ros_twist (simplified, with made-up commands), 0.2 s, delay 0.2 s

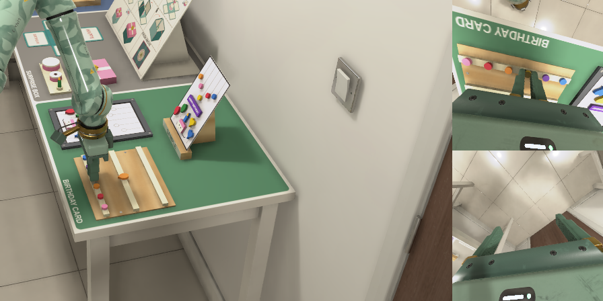R 537 -355 1045, 0 0 -100, 0 100 0, 110. L 287 436 847, 0 0 -100, -50 87 -1, 13. Base. Camera 675 -858 1941, -5 80 -60, 99 14 10

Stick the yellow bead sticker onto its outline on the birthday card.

right_twist: {linear: {x: 0.000, y: 0.000, z: 0.000}, angular: {x: 0.00, y: 0.00, z: 0.00}}
right_gripper: {position: 0.110}
left_twist: {linear: {x: -0.002, y: 0.013, z: 0.057}, angular: {x: 0.00, y: 0.00, z: 0.00}}
left_gripper: {position: 0.009}
cmd_vel: {linear: {x: 0.000, y: 0.000}, angular: {z: 0.00}}
